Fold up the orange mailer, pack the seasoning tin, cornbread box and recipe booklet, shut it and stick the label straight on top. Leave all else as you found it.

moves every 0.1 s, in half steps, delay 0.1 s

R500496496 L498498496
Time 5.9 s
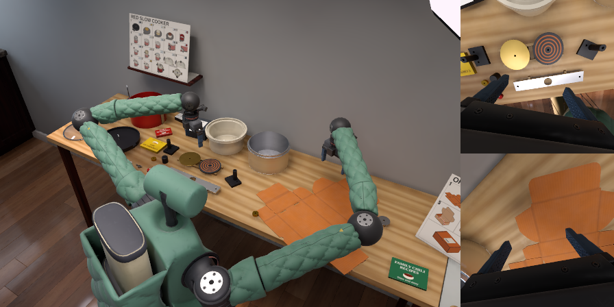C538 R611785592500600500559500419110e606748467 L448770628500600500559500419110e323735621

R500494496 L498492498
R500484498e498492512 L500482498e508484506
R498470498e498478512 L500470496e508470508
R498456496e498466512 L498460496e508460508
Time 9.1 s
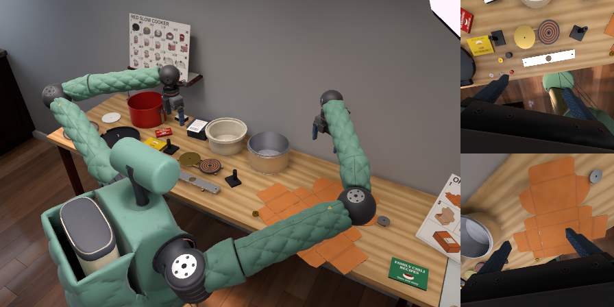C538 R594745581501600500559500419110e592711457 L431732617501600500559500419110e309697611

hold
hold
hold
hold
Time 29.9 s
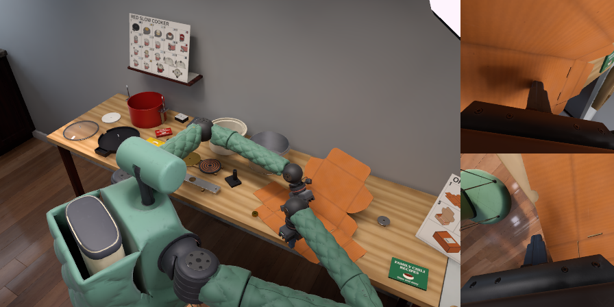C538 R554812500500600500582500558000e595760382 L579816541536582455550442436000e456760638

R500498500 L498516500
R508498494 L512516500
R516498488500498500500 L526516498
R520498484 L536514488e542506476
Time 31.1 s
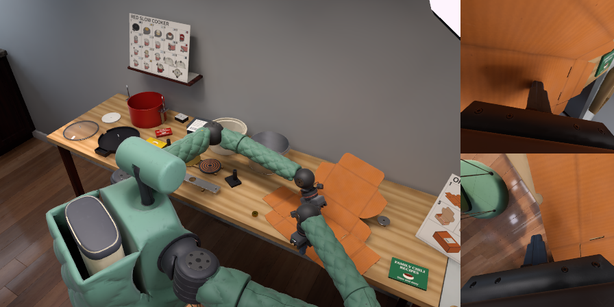C538 R564812492500600500579499561000e591758369 L591817533535582455550443435000e468761630

L494514496500500500500
L494514496
hold
hold
hold
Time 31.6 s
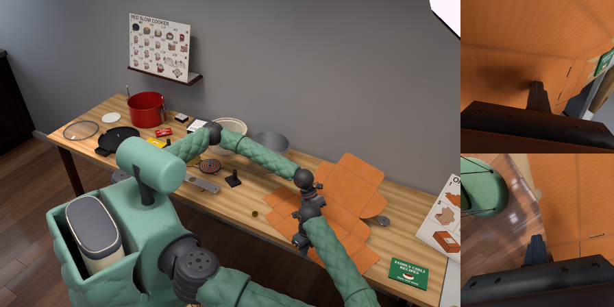C538 R565812491500600499579500561000e590758368 L591817533537581455550442436000e468761631

R498496500
R498496498
hold
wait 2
R502514504502498500500 L494516496
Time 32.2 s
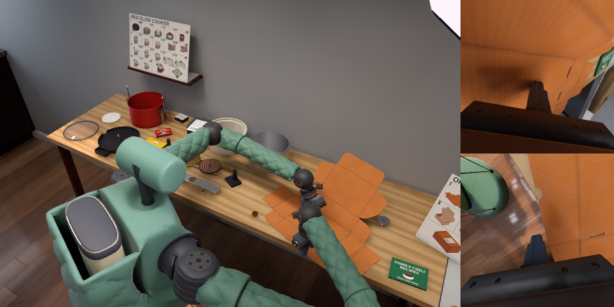C538 R565812490500600500579500561000e590757368 L591817533537581455550442436000e468761631

R506530506502496500500
R506530506500496500500
R504520506
R508508508
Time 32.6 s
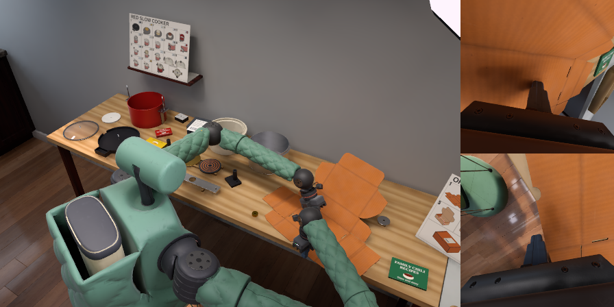C538 R566817491500600500578500563000e590760368 L591817533537581455550442436000e468761631

R510500510
R508490510
R506484510e506490508 L494518496
R508474510
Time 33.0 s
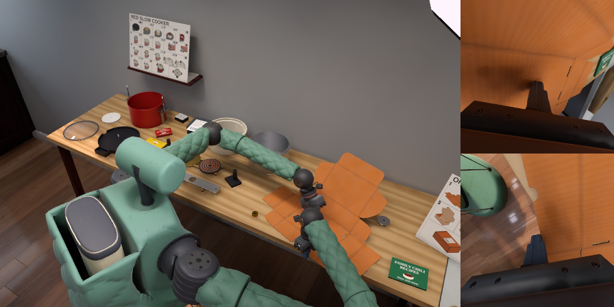C538 R568818492499600499577501563000e590760369 L591817533537581455550442436000e468761631

R508464512
R510460514
R512458516
R516458518
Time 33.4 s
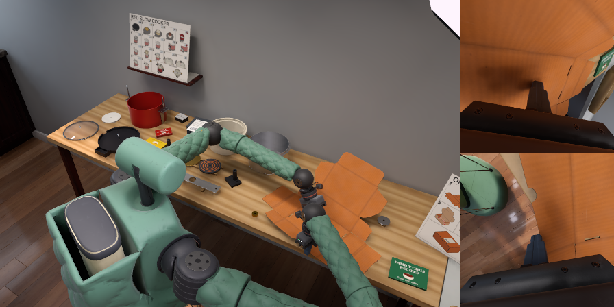C538 R569812493499600499577501563000e591757370 L591817533537581455550442436000e467762631

R518464520502504498500
R522470524502518498500
R524476526502536498500
R532490532502556498500
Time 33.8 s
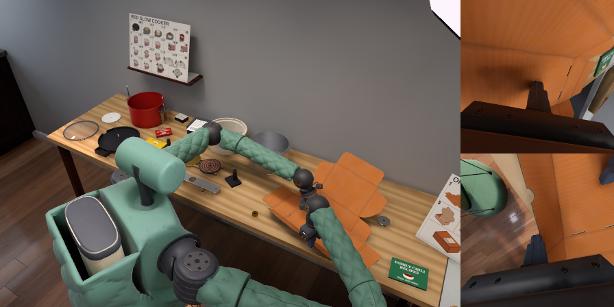C538 R572805496499600499581501559000e592755373 L591817533537581455550442436000e467762631

R542504536502570498500
R546510538502578498500e510506532
R542506536502582498500
R538508532500584498500
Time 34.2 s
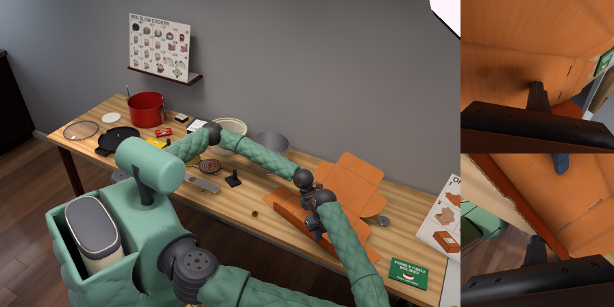C538 R580804503499600500599501516000e594755378 L591817533537581455550442436000e468762631

R532514526500582498500
R526516520500578498500
R522516516500570498500e504512520
R516514512500558498500e504510518
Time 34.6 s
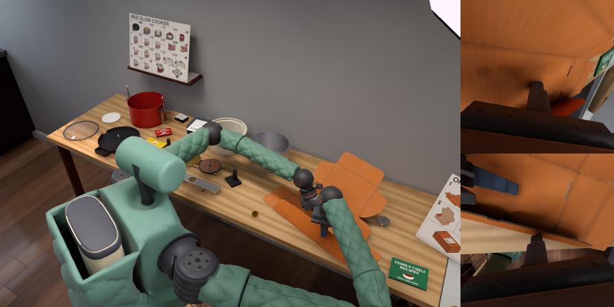C538 R587807509500600500590500457000e596758383 L591817533537581455550442436000e468761631

R508510506500550498500e502510512
R496494496500540498500e500506502
R482480484500528500500
R466474472500516500500
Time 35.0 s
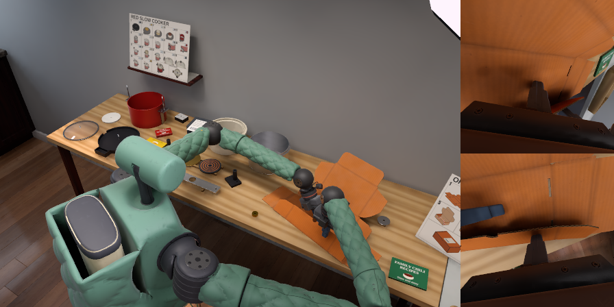C538 R589808510500600500567500425000e595758383 L591817533537581455550442436000e468761631

R456476462502506500500
R450490440512500508500
R452502424520500516500e459500390
R468502444516500514500
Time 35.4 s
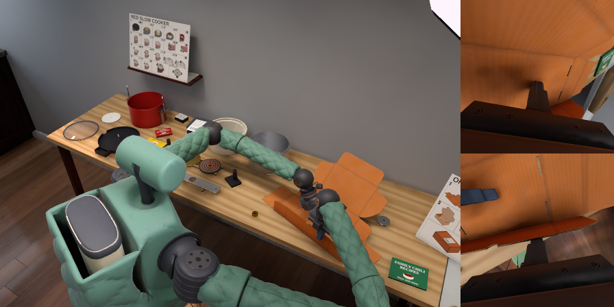C538 R581805502498600504563504422000e593757374 L591817533537581455550442436000e468761631

R486498480
hold
hold
hold
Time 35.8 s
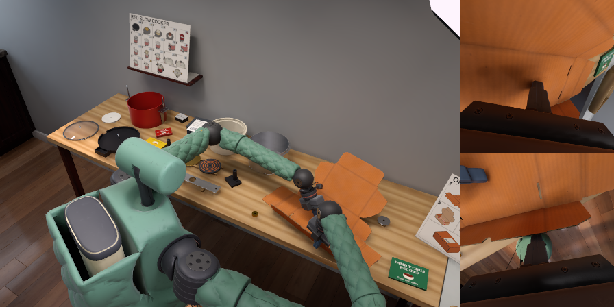C538 R577805495492599511563513423000e588757364 L591817533537581455550442436000e467762631

hold
R498498498
R498498498
R498498498
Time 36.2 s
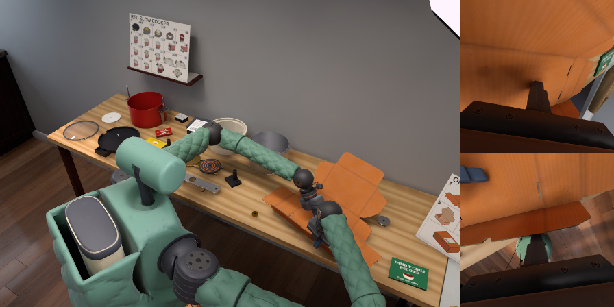C538 R577805494492599510563513423000e588757363 L591817533537581455550442436000e467762631

hold
hold
R516514482512500508500
R532532462522498518500
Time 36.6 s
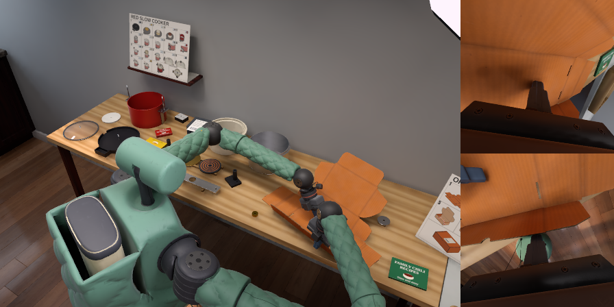C538 R577806494491599511563515423000e588757363 L591817533537581455550442436000e467762631

R540540450526498522500
R544536458524498520500
R574516488516500512500
R596492522
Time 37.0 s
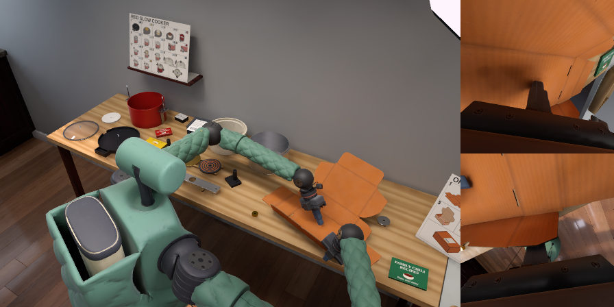C538 R588814485476593528560537429000e579758346 L591817533537581455550442436000e467761631

R566480552e536508562
R526476572
R498478588
R486488588
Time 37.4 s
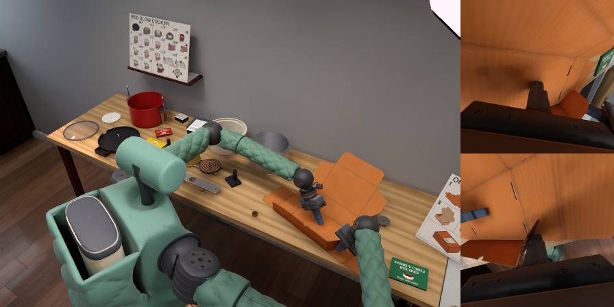C538 R600810499476593529559538429000e586761360 L591817533537581455550442436000e467761631

R464500568
R444508540
R438512518e506508516
R438510508
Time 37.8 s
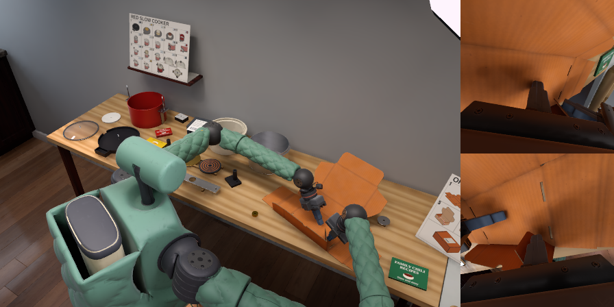C538 R590812509476593529559538429000e590763368 L591817533536581455550442436000e467761631

R450506504
R470496502
R508464494504498504500
R546430484508498506500
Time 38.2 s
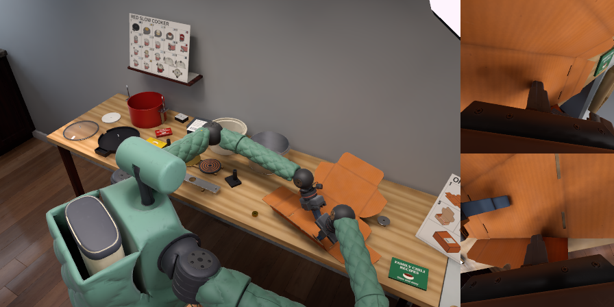C538 R583812510476593529559538429000e590763368 L591817533537581455550442436000e467761631

R572410472506500506500
R584416470506502502500
R618450479520508498500e492488480
R648494495532512498500e492510486
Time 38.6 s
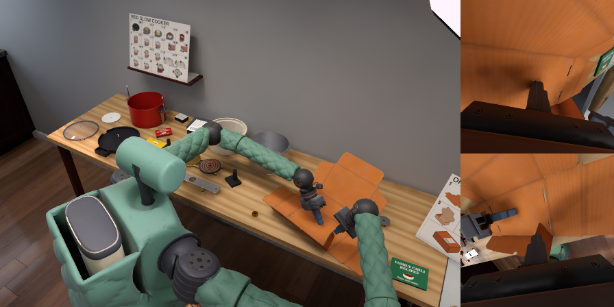C538 R604794504474589538557546432000e587758361 L591817533537581455550442436000e467761631

R670520515526506506500e512530534
R666532537512498514500e539540600
R638550561504494518500e545542630
R598564569504494514500e537544628
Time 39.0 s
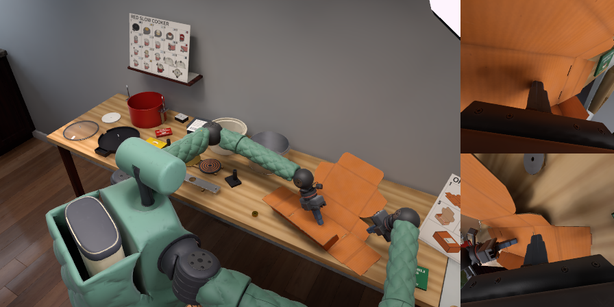C538 R635799509468581549552558438000e590762369 L591817533536581455550442436000e467762631

R534574566504496508500e520546594
R474568552504500502500e506542548
R450528522502502498500e498520506
R448476490500504494500
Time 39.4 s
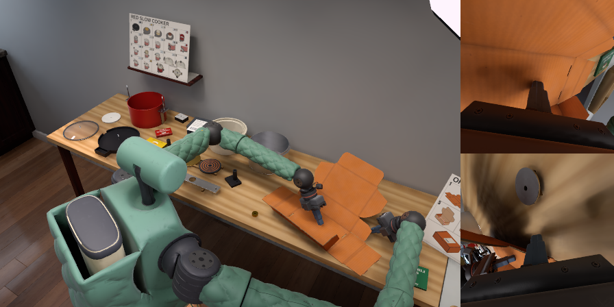C538 R640814521462578550550563441000e594770385 L591817533536581454550442436000e467761631

R440456470498506490500
R426466468494506486500
R424480484490504482500
R426490506488504480500
